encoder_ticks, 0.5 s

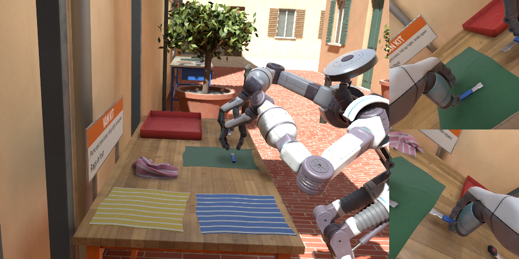R joints 148 49 -104 122 -113 75 -103, 713 -130 941, -1 -1 -100, 100 0 -1, 12, tips 22 38 154, 29 70 155, 6 70 154. L joints 101 45 -50 124 52 -98 54, 706 133 920, 0 0 -100, -99 12 0, 29, tips 22 -33 153, 30 -82 154, 6 -82 154. Torso joints 270. Base. Camera 881 1900 1459, 0 -97 -26, -100 -2 4
3737,2608,866,3437,767,2905,876,12,22,38,154,29,70,155,6,70,154,3194,2557,1482,3456,2641,931,2663,29,22,-33,153,30,-82,154,6,-82,154,270,0,0,2048

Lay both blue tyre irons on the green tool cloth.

3727,2487,875,3412,765,2929,965,0,23,57,148,29,57,150,7,64,151,3196,2604,1517,3460,2694,952,2608,32,21,-31,153,30,-84,154,6,-84,154,271,0,0,2048
